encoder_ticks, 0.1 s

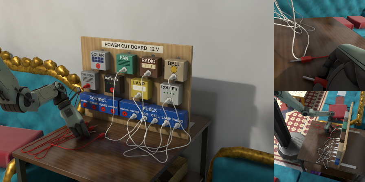R joints -20 32 53 -38 -102 157, 655 32 4, 40 -25 -88, -64 -77 -7, 10, tips 22 36 129, 23 77 131, 8 52 89, -13 48 80. Torso joints 645. Base. Camera -471 -949 694, 81 50 -31, 52 -85 -1
1825,2412,2647,1615,884,3835,10,22,36,129,23,77,131,8,52,89,-13,48,80,645,0,0,2048

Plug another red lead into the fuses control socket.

1819,2402,2670,1615,871,3831,8,22,37,129,23,76,131,8,52,89,-13,48,79,645,0,0,2048
